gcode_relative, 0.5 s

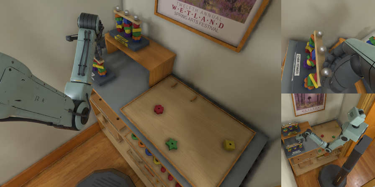R 603 203 178, 1 0 -100, 84 55 1, 24, tips 20 35 147, 31 78 150, 8 78 150, -14 52 67. Base. Camera 55 -283 678, 59 25 -76, 39 -92 0

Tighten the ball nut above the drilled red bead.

G91 G1 X0.9 Y0.3 Z-0.1 A0.1 B-0.2 C44.4 S23.3
M100 (middle) 0.0 1.3 -0.1
M100 (ring) 0.0 -1.0 2.5
